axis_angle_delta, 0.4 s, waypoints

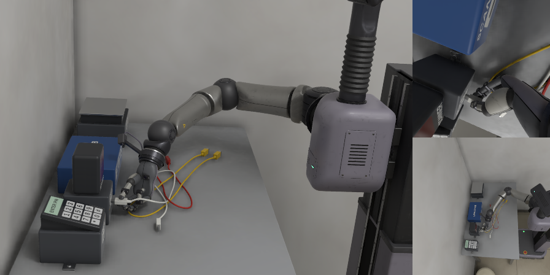R 571 66 39, 49 87 -9, -14 -2 -99, 5, tips 12 29 105, 19 46 106, 6 48 105, -9 36 47. Base. Camera 495 1254 649, -8 -93 -35, -100 6 6

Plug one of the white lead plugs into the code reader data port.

position: 0.6 0.1 0.1; rotation: 0.36 -0.51 -0.78 0.1; gripper: 0.0; thumb: 0.4 1.9 -0.7; index: -0.2 -1.2 -0.5; middle: -0.1 -0.6 -0.3; ring: 0.0 0.0 0.0
base: 0.0 0.0 0.0
